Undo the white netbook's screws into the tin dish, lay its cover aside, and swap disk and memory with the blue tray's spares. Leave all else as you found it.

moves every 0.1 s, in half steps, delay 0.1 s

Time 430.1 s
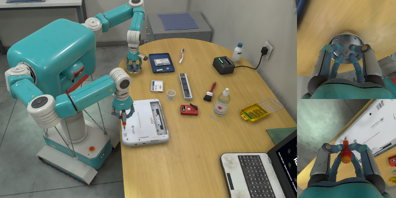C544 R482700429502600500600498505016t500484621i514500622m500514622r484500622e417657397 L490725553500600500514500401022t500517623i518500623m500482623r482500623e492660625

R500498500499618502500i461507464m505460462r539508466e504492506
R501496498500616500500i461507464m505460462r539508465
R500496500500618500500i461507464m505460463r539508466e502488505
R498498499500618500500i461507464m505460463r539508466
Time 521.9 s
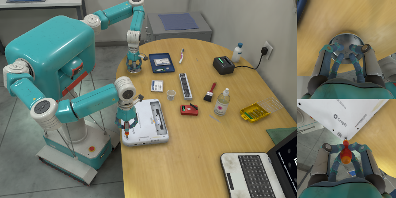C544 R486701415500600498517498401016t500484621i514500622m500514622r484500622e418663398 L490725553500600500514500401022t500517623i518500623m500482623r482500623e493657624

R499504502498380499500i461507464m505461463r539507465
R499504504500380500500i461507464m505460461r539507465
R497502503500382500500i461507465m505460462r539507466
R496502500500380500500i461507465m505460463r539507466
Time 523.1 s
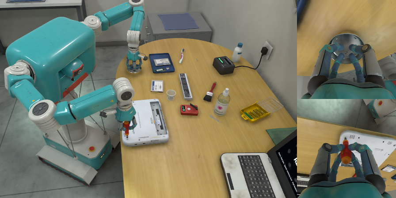C544 R486701416501600502535498594016t500484621i514500622m500514622r484500622e417663397 L490725553500600500514500401022t500517623i518500623m500482623r482500623e492658624

R498502499501380498500i461507464m505460462r539508465
R498502499501380498500t500527480i464508469m506463468r537508470
R501502498500380500500t500530477i461507464m505460462r539508465
R498502499498380499500i461507464m505459460r539508465e505498504
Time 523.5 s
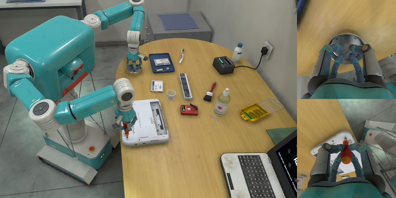C544 R485701415499600502450498587017t500484621i514500622m500514622r484500622e417663397 L490725553500600500514500401022t500517623i518500623m500482623r482500623e493657624

R500502500498382499500i461507464m505460461r539508465
R500502500500386500500i461507464m505461463r539508465
R500502500500420500500i461507464m505461463r539508465
R498502499500466500500i461507464m505460462r539508465
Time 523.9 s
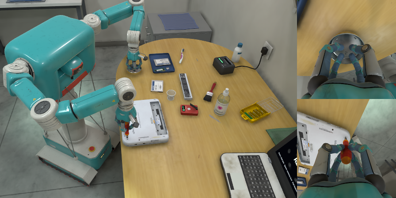C544 R486701415498600501402498521016t500484621i514500622m500514622r484500622e418663398 L490725553500600500514500401022t500517623i518500623m500482623r482500623e493657624

Ri461507464m505460462r539508465
Ri461507464m505460462r539508465
Ri461507464m505460462r539508465
R499498502i461507464m505460462r539508465
R499494502500504500500i461507464m505460462r539508465
R499492502500540500500i461507464m505460462r539508465e496482499
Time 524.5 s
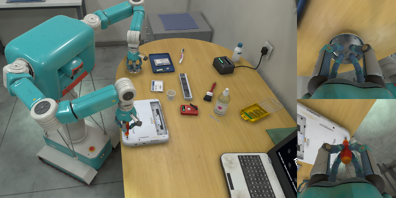C544 R486701415498600500401498514016t500484621i514500622m500514622r484500622e418663398 L490725553500600500514500401022t500517623i518500623m500482623r482500623e493657624

R497492501500586500500t500529478i462507466m505461464r538508467e493480495
R495494502500610500500t500524484i468509475m506466473r533510476e491490495
R497496503502616501500t500525483i467508474m506465471r534509475
R499494504500618500500t500528480i464507469m505460462r537508470
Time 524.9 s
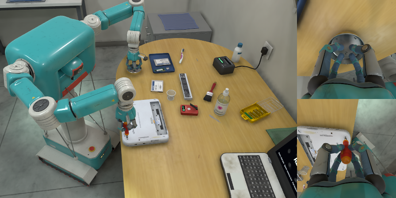C544 R485701415498600501421498562017t500484621i514500622m500514622r484500622e417661397 L490725553500600500514500401022t500517623i518500623m500482623r482500623e493657624

R499500504499618502500t500530477i461507464m504457455r540507465
R499496502499618502500i461507464m504459458r539507465e497496497
R499496502502618501500i461507464m505461463r539507465
R499496502500618500500i461507464m505461465r539507465
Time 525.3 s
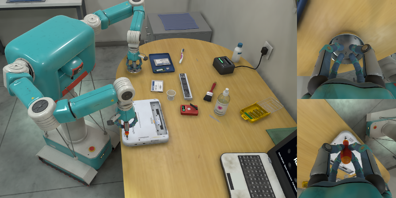C544 R485700416500600502496498600016t500484621i514500622m500514622r484500622e416660397 L490725553500600500514500401022t500517623i518500623m500482623r482500623e493657624

R499494502500618500500i461507464m505460462r539507465
R499498502499618502500i461507464m505460461r539508465
R502498501501620503500i461507464m505460461r539508465e499492504
R502496501500618500500i461507464m505460462r539508465
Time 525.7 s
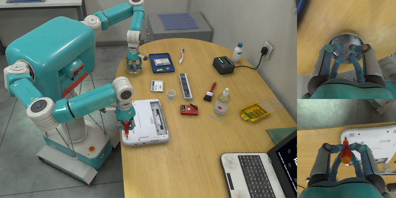C544 R486700416502600501574498567016t500484621i514500622m500514622r484500622e416660396 L490725553500600500514500401022t500517623i518500623m500482623r482500623e493658624

R499496502500616500500i461507464m505460462r539508465
R499502502499618502500i461507464m505460462r539508465
R503496499500618500500i461507464m505460462r539508465
R500494500500616500500i461507464m505460462r539508465e502494501
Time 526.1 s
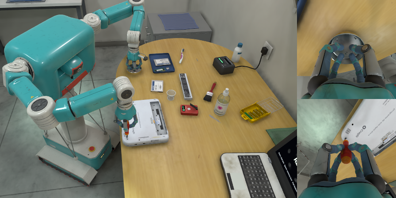C544 R486700416502600499599498486016t500484621i514500622m500514622r484500622e416659397 L490725553500600500514500401022t500517623i518500623m500482623r482500623e493657624

R498496499500618500500i461507464m505460462r539508465
R499496497500620500500i461507464m505460462r539508465
R499494497500618500500i461507464m505460462r539508465
R498498499500618500500i461507464m505460462r539508465e502494505
